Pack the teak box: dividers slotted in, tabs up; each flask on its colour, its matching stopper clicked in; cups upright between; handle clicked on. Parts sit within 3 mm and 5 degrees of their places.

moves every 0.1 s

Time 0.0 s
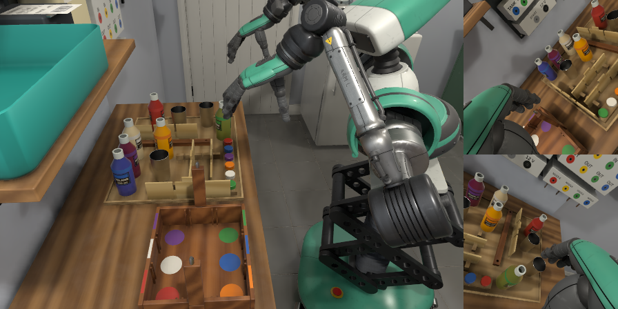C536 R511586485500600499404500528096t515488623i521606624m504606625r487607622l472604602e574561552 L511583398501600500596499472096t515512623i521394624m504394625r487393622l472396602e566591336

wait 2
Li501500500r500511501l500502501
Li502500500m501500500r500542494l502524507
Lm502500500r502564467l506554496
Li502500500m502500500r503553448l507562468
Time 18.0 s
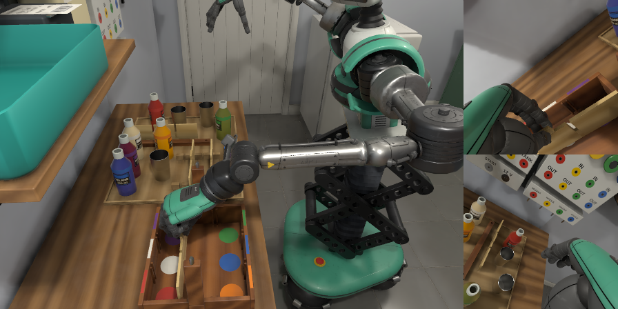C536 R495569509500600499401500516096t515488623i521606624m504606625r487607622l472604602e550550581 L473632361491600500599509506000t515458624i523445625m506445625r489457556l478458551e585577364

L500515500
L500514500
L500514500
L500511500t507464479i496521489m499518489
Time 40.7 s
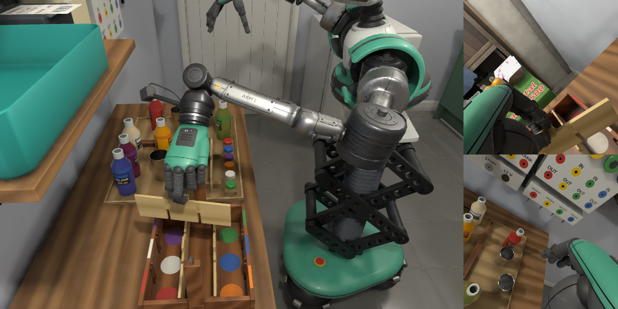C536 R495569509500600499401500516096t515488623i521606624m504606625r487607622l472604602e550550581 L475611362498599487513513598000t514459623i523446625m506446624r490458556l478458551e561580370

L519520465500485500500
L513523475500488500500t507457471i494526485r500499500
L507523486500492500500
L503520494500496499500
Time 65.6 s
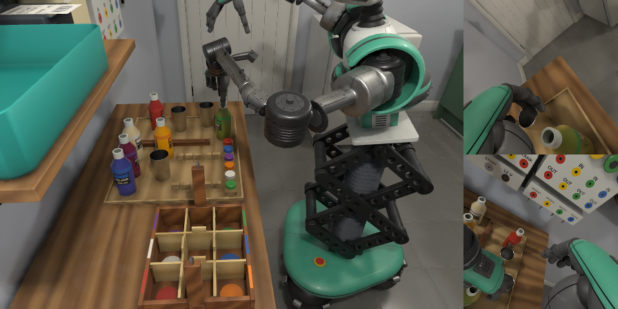C536 R495569509500600499401500516096t515488623i521606624m504606625r487607622l472604602e550550581 L490622496500600499505499400066t515494624i524413625m507412625r490460566l478460559e527587399

hold
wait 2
L500501499
hold
hold
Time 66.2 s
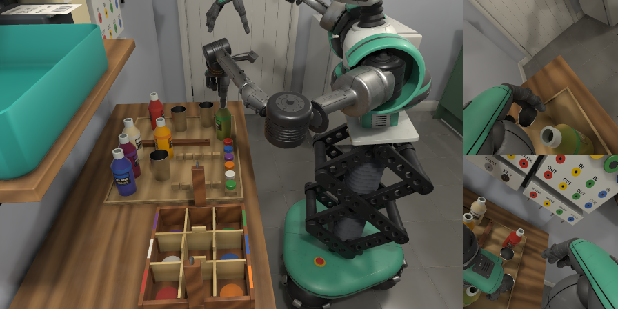C536 R495569509500600499401500516096t515488623i521606624m504606625r487607622l472604602e550550581 L490623496500600499505499400066t515494624i524413625m507412625r490460566l478460559e527588399

hold
L500505500t500498500i500501500
L500511499499499500500t501491500i499504500m500503500l501500499
L500517499t500497500i500503500m500502500l501501500
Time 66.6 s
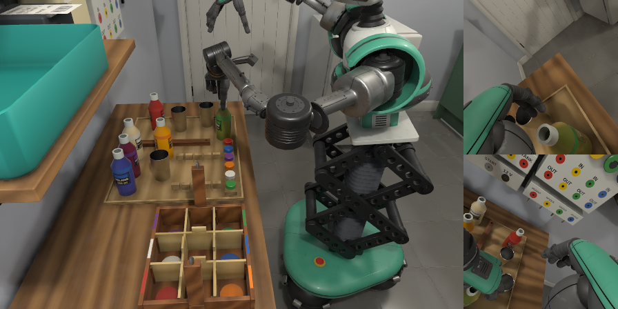C536 R495569509500600499401500516096t515488623i521606624m504606625r487607622l472604602e550550581 L490626495500600498506498400060t515490624i524415625m507413625r490460566l479460559e528588399

L500520499t501493500i500504500m500503500
L500521500t500502500i500500501
L501520500t500498500i500503500m500503500
L501516500t500496500i500505500m500505500
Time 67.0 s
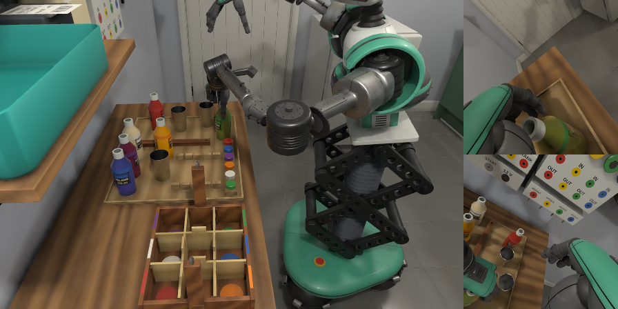C536 R495569509500600499401500516096t515488623i521606624m504606625r487607622l472604602e550550581 L490634495500600498506498400057t515488624i524417626m507415625r490460566l479461560e528592398

L500512500i500504499m500505500
L500506500t500496500i500505500m500505500
Lt500501500i499500500m500505500
Lm500505500
Lt500492499i500504499m500504499r500500499l500500499
Lt501480497i500509499m500507498r500500497l500500498
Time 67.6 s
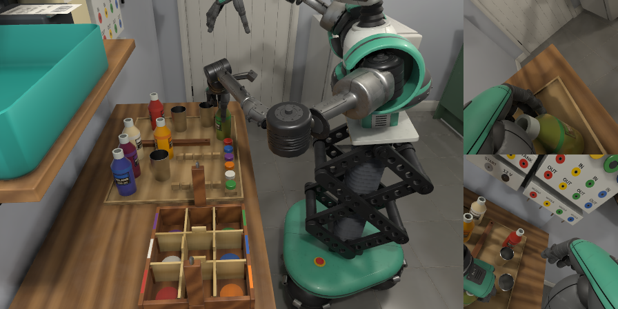C536 R495569509500600499401500516096t515488623i521606624m504606625r487607622l472604602e550550581 L490637495500600498506498400050t515487624i523421625m507422625r490460566l479461559e529593398

Lt502472494i499513498m499510497l501500497
Lt502474495m499511497r500500497
Lt502474494i499514498m499513497r500500497l501499497
Lm500513497r500500497
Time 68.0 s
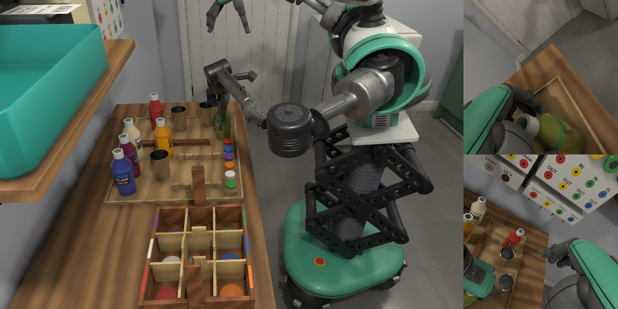C536 R495569509500600499401500516096t515488623i521606624m504606625r487607622l472604602e550550581 L490637495500600498506498400046t515483624i523422625m506422625r490460562l479461556e529593398

Lr500500497l500500498
Lr500500497l500500498
L501499501
Lr500499498l500499498
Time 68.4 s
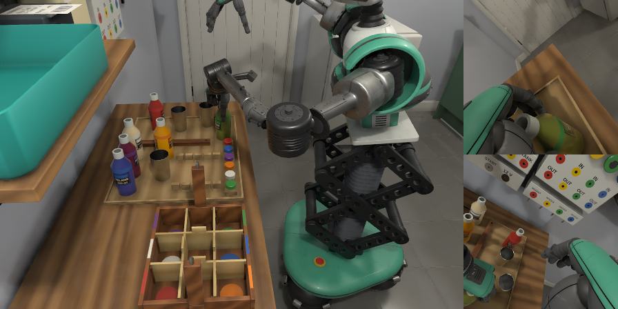C536 R495569509500600499401500516096t515488623i521606624m504606625r487607622l472604602e550550581 L490637495500600498506498400045t515483624i524423625m506423625r490460559l479460553e529593398

hold
hold
L500488499t502474494r499499499l500499499e499492499
L499476497
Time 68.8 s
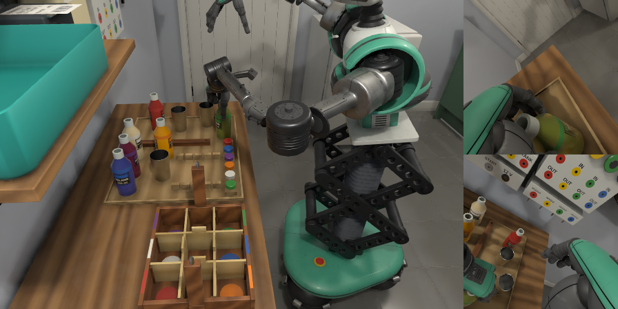C536 R495569509500600499401500516096t515488623i521606624m504606625r487607622l472604602e550550581 L490634495500600498506498400045t515483624i524423625m506423625r490459557l479459552e529592398

L497469492
L497469484r500499499l500499499
L497473472
L498479461
